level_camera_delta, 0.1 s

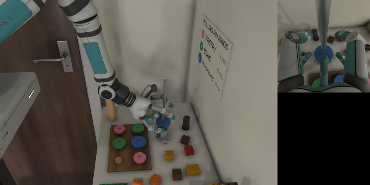R 81 615 702, 81 59 -4, -50 66 -56, 69, tips 0 -60 147, 57 -19 147, 28 38 147, 13 -17 93, -44 -15 147. Base. Camera 1444, -2 57 82, 100 3 0

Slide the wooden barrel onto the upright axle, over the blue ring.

R494499500500500500501t500500500i500500500m500500500r500500500l499500500
